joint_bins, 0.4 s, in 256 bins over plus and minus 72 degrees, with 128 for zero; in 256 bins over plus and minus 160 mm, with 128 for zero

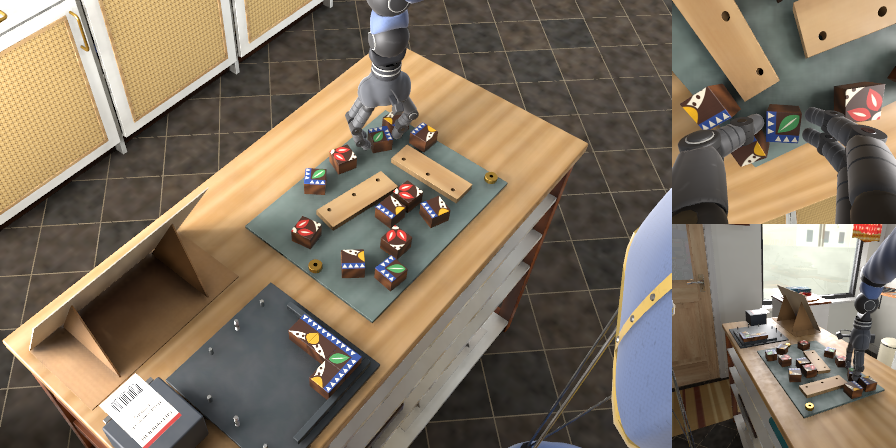R joints 89 66 -114 105 -66 -7 95, 646 -504 46, 0 0 -100, 84 55 0, 53, tips 0 -38 177, 15 37 178, -15 37 178. Torso joints 842. Base. Camera 396 609 1189, 18 -58 -79, -95 -31 1

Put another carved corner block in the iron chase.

128 128 128 128 128 128 128 67 128 134 128 128 124 128 128 123 128 128 128 128 128
